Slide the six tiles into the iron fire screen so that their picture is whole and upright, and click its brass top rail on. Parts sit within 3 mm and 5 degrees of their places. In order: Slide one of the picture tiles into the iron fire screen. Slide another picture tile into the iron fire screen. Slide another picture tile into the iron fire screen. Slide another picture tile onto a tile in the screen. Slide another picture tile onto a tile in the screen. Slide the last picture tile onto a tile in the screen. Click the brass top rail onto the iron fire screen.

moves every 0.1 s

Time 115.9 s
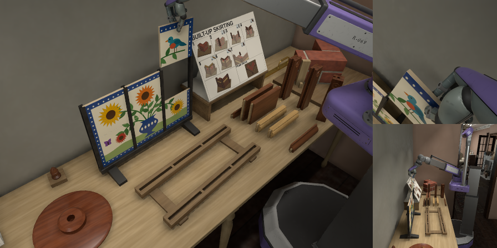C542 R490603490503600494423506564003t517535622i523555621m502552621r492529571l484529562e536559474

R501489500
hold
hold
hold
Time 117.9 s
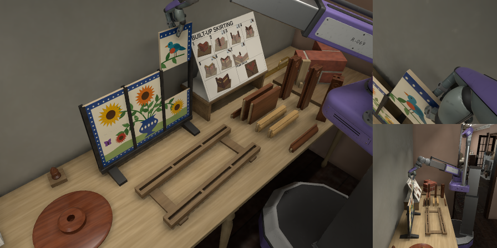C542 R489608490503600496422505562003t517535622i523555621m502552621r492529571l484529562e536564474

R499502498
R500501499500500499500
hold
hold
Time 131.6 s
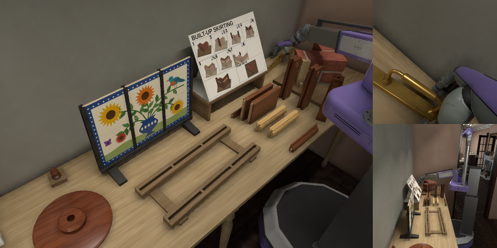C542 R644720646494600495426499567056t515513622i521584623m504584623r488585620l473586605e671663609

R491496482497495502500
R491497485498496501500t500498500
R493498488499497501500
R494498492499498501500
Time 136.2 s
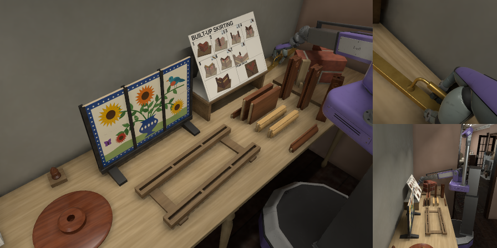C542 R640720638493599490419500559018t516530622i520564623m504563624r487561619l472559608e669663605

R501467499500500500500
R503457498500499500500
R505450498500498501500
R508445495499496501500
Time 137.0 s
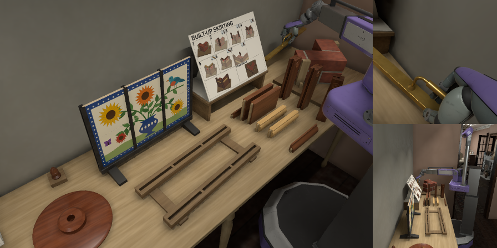C542 R645683633492599489414498550018t517530622i520564623m504562623r488559619l472559608e676631603

R508442477499492502500
R501444472499492502500
R493447468499493502500
R483452464500496502500
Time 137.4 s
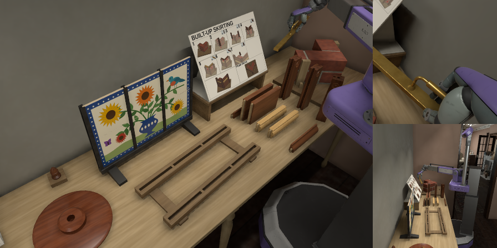C542 R646662623491599488409496541018t517530622i520564623m504562623r488559619l472559608e678613595

R474458462500498502500
R467464461
R463469461500501501500
R459472461500502501500
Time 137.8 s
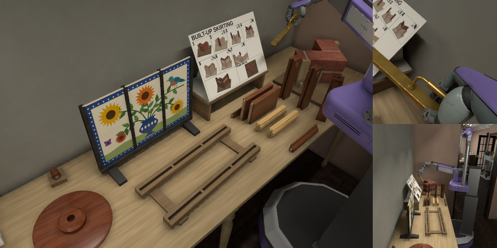C542 R634648608489599489409495541018t517530622i520564623m504562623r488559619l472559608e668602581

R458476461500503501500
R456478462500503501500
R455480461501503502500
R454481462501504502500
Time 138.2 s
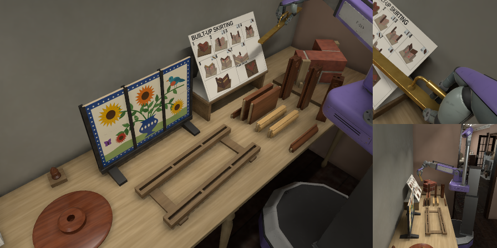C542 R616640593488599490411494544018t517530622i520564623m504562623r488559619l472559608e654596565

R455482462501504501500
R455483463501504501500
R455484462500503501500
R455484463500503501500
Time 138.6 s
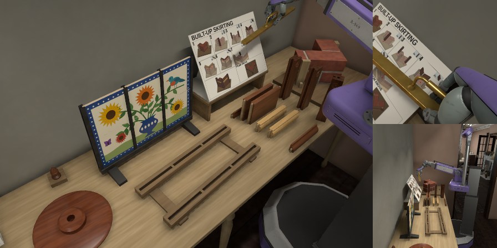C542 R597634578487599492413493549018t518530622i520564623m504562623r488559619l472559608e639591549

R455485462501503501500
R455485461501503502500
R455485461501503502500
R456486461
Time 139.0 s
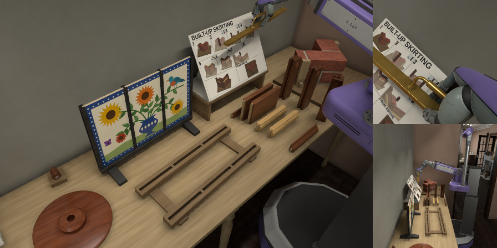C542 R579629563486599494415491553018t518530622i520564623m504562623r488559619l472559608e625588534

R456486460500502501500
R456486460501501502500
R456486460501501502500
R457487460
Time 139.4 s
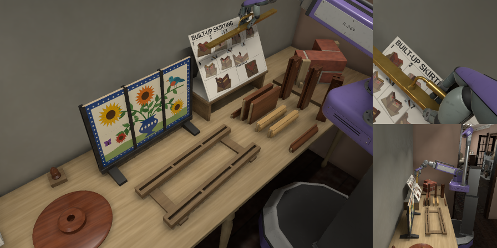C542 R561625548485599495417490554018t518530622i520564623m504562623r488559619l472559608e611585521

R457488460500501502500
R457489459
R456490459
R456491459501501501500
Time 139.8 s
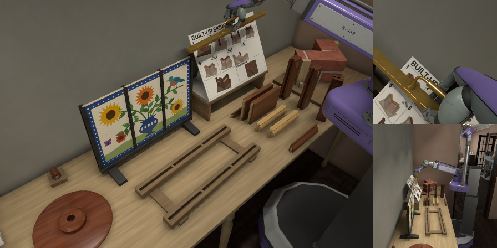C542 R543621532484599496417489555018t518530622i520564623m504562623r488559619l472559608e596582508

R456492460
R456492459501501502500
R456493460
R456494459500501502500
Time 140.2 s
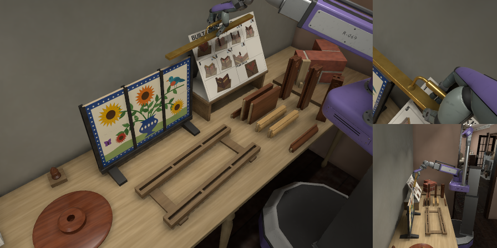C542 R524620516483598498418487556018t518530622i520564623m504562623r488559619l472559608e580581495

R456495460
R456496459501501501500
R456497460
R456498459501501502500
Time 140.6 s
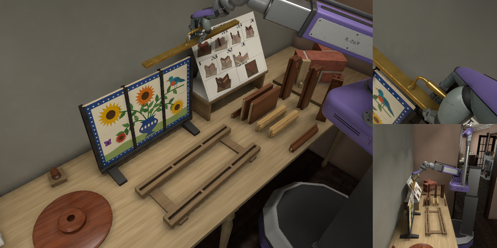C542 R506619500482598499419486557018t518530622i520564623m504562623r488559619l472559608e564580481

R456498460
R456499459501501502500
R456500459
R458501460501500502500
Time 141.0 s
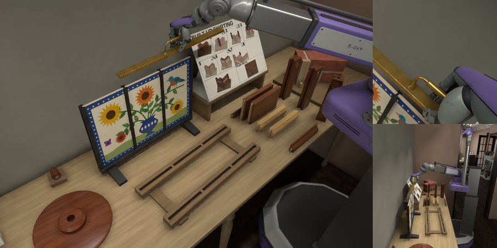C542 R488620483481598501420484558018t518530622i520564623m504562623r488559619l472559608e547581467

R460501461
R463502464
R467503468501500501500
R473503474
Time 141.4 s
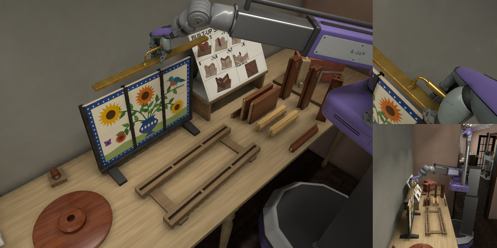C542 R472622469480598502421482558018t518530622i520564623m504562623r488559619l472559608e532583455

R477504477
R483504482500500501500
R487504486
R493503492
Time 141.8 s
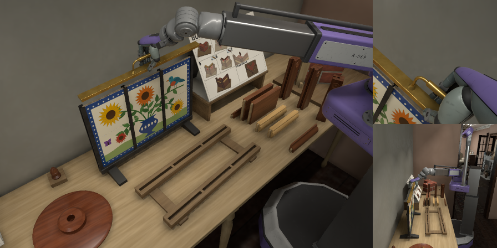C542 R464625461479598503421481558018t518530622i520564623m504561623r488559619l472559608e524585448

R497503496500500501500
R500503499
R501502499
R501500500
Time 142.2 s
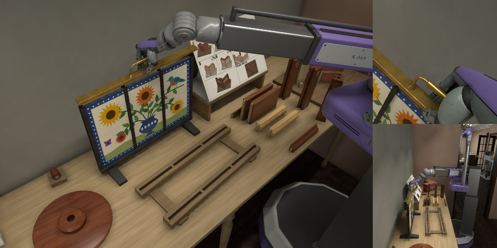C542 R463627460478598503421481558018t518530622i520564623m504561623r488559618l472559608e523587447

R501499500
hold
R502498500
hold
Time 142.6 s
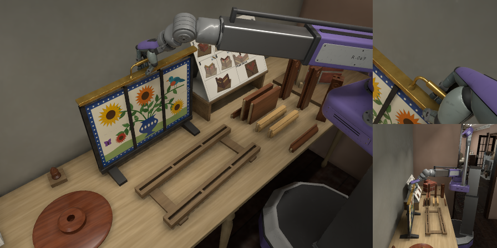C542 R463628460478598503421481558018t518530622i520564623m504561623r488559618l472559608e523588447

hold
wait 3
R502497501
hold
hold
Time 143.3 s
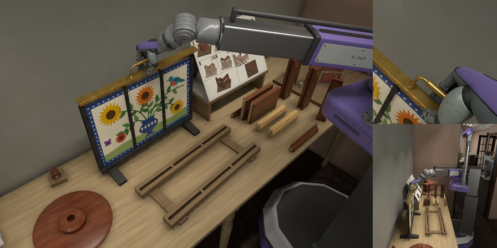C542 R463628460478598503421481558018t518530622i520564623m504561623r488559618l472559608e523588447

R502496500
hold
hold
R501498500
R501500500499500501500
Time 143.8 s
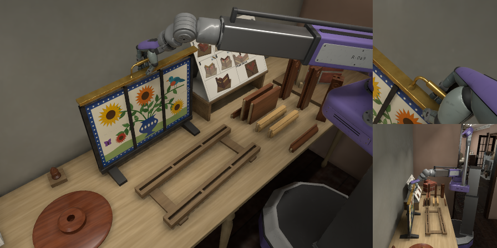C542 R463628460478598503421481558018t518530622i520564623m504561623r488559618l472559608e523588447

R501502501
R502502501
R502502501
R502502501500499501500
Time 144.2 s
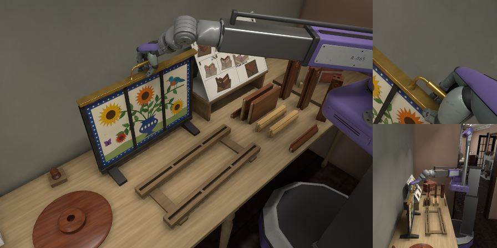C542 R463630461477597502421480558018t518530622i520564623m504561623r488559618l472559608e524590447

R501502501
R501503500
R501503500
R502503500
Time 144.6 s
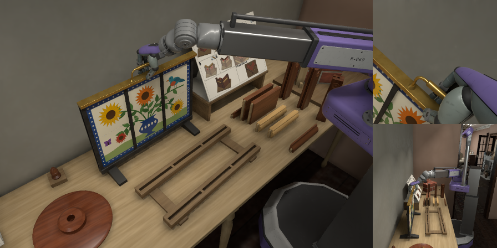C542 R463633461477597502421480558018t518530622i520564623m504561623r488559618l472559608e524592448

R501502500
R500500498
R499498498
R498498498
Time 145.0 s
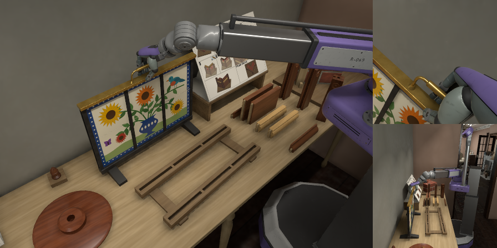C542 R462634460477597502421480558018t518530622i520564623m504561623r488559618l472559608e524593447

R498498500
R498497502
R497497502
R497497503
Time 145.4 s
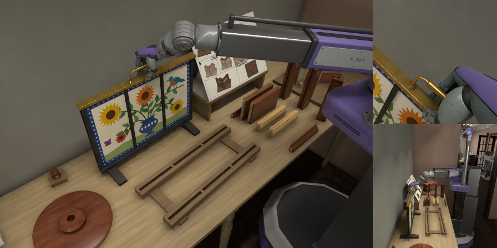C542 R461634461477597502421480558018t518529622i520563623m504561623r488558618l472559608e522593448

R497498503498500499500
R497499504496500497500
R498499503494500495500
R499500504492500493500
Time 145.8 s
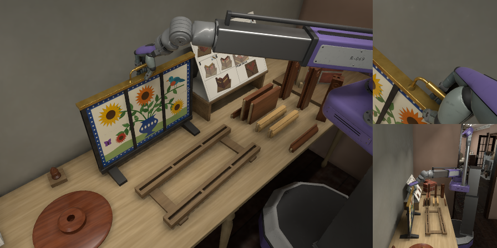C542 R461634462482598497420487559018t518529622i520563623m504561623r488558618l472559608e520592450

R499502503491500492500
R500502503492500493500
R500501502494500495500
hold
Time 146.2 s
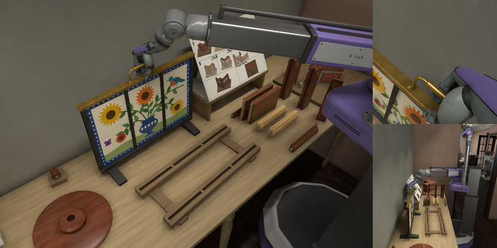C542 R460635462490599487419500559018t518529622i520563623m504561623r488558618l472559608e515589455

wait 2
R502500501
hold
R503499502
R503499503
hold
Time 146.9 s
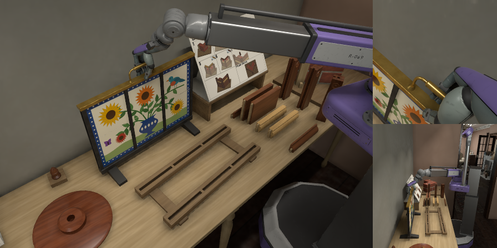C542 R461635462491599487419500559018t518529622i520563623m504561623r488558618l472559608e515589455

R503500502
hold
R502500501
R501500500
hold
R501501500
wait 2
R500500500
R500499501
R499499501
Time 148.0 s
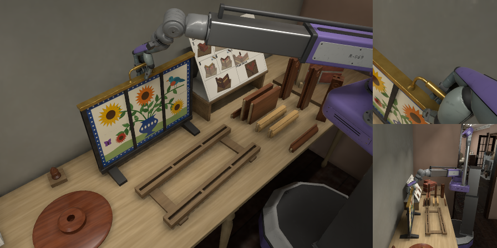C542 R460635462491599487419500559018t518529622i520563623m504561623r488558618l472559608e515589455

R499499501499500500500
R499499501
R500497502
R501497501
R501497500
hold
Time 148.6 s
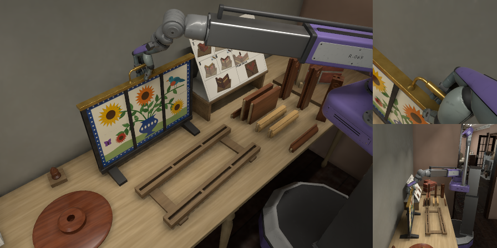C542 R460635462491599486419501559018t518529622i520563623m504561623r488558618l472559608e515589456

R501497500
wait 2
R501500500
R502502500
R502504500
R501505500
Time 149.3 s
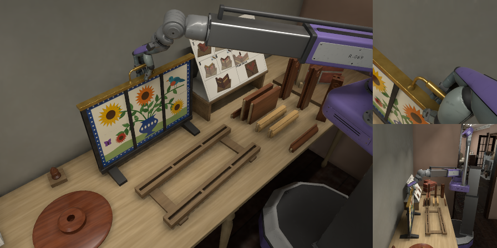C542 R460636462490599486419500559018t518529622i520563623m504561623r488558618l472559608e515590456

R501505500
hold
R501502500
R501498500
R501495500
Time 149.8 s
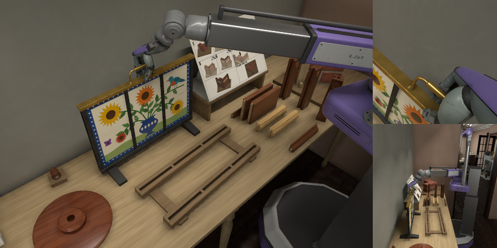C542 R460636462491599486419500559018t518529622i520563623m504561623r488558618l472559608e515590455

R501493500
hold
R501493500
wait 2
R501496500t501525490i500486496m500492497r500498499
R501497500t500499500i500499500m500499500r500499500
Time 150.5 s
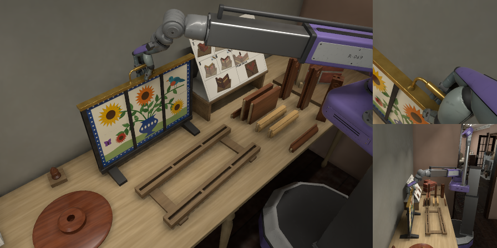C542 R460635462491599486419501559019t518529622i520563623m504561623r488558618l472559608e515589456

Ri500501500m500501500r500501500l500501500
R501496500
R502492500t500500499i500501500m500501499r500502500l500502500
R501484500i500501500m500501500l500502500
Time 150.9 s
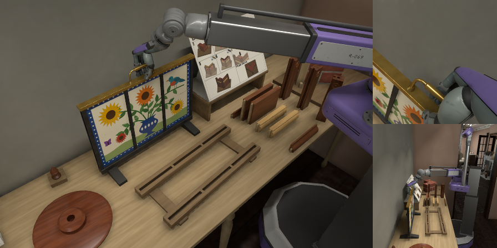C542 R460634462491599486419501559022t518527622i520565623m504563624r488560618l472560608e515588456

R501471500t500496500i500505500m500505500r500505500l500506500
R502460499t499495500i501508500m500508500r500509501l499511500
R505452497t498493500i501510499m500510499r500512501l500512500
R509449492t498492500i501511500m500511499r500513501l501511499
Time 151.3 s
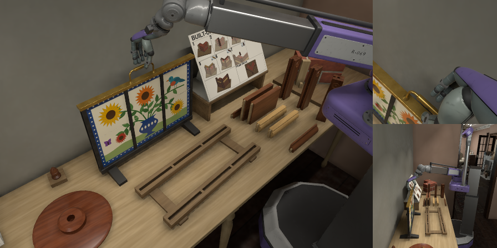C542 R461620462491599486419501559034t517522622i520572623m504570623r487568619l471570608e515576455

R516458484t498491500i501511500m500511500r500513500l501511499
R523473477t499490500i500511500m500511500r500513500l501512498
R524487476t499490500i500511499m501511500r500512500l500512497
R521493479t500490500i500509499m501510500r500510500l500510497
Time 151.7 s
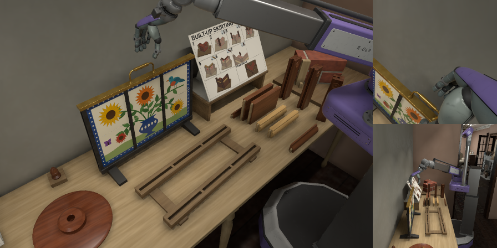C542 R468608454490599486419500559059t515511622i521586623m504584623r487584620l472584606e522566448

R515498485
R510499490i500501500m500503500
R505499496t500499500
hold
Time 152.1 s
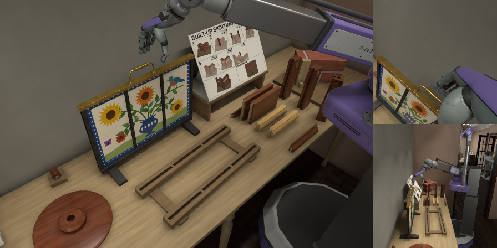C542 R472608449491599486419500559070t515505622i521590622m504590623r487590620l472590604e526565444

hold
hold
hold
hold
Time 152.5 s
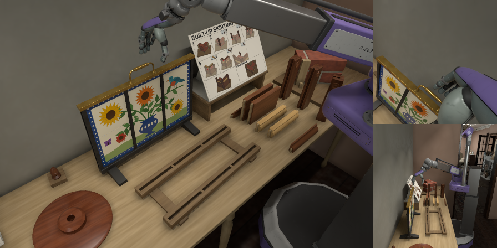C542 R472608449491599486419501559070t515505622i521590622m504590623r487590620l472590604e526565444

hold
hold
hold
hold
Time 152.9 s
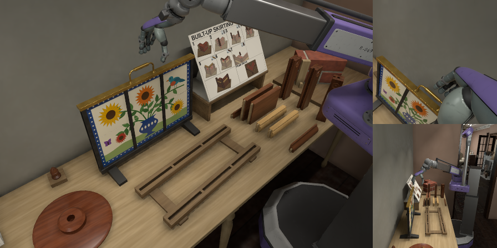C542 R472608449491599486419501559070t515505622i521590622m504590623r487590620l472590604e526565444

done
